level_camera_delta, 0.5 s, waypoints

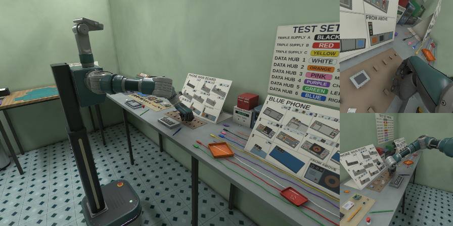R 90 555 1147, 6 100 0, 83 -5 -56, 2, tips 17 34 106, 18 59 108, 7 43 71, -10 41 63, -21 40 57. Base. Camera 565, -2 39 92, 100 5 0

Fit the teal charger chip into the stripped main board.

R500500502500500500498t500503499i500498499m500500503r500499503l500499503 B500500500
